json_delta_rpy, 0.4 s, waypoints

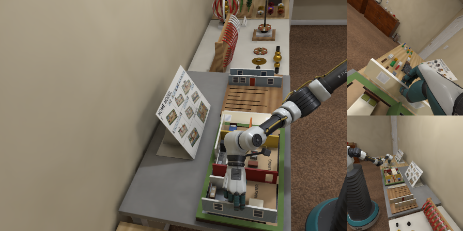R 567 -489 137, 21 8 -97, 92 33 22, 2, tips 16 40 123, 23 58 125, 5 57 125, -10 40 60, -21 39 54. Base. Camera 1179 -265 1078, -63 -46 -62, -51 85 -12

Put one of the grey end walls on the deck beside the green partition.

{"arm": {"position": {"x": -0.5, "y": 1.4, "z": -14.4}, "rotation": {"roll": 0.1, "pitch": -0.2, "yaw": 0.3}, "grip": 0.00, "thumb": {"thumb_x": 3.1, "thumb_y": 23.0, "thumb_z": -10.8}, "index": {"index_x": -1.1, "index_y": -9.3, "index_z": -4.0}, "middle": {"middle_x": -0.1, "middle_y": -10.4, "middle_z": -5.0}, "ring": {"ring_x": -0.1, "ring_y": 0.2, "ring_z": 0.1}, "little": {"little_x": 1.2, "little_y": -0.1, "little_z": 0.8}}, "base": {"forward": -0.1, "left": -0.1, "turn_left": 0.0}}
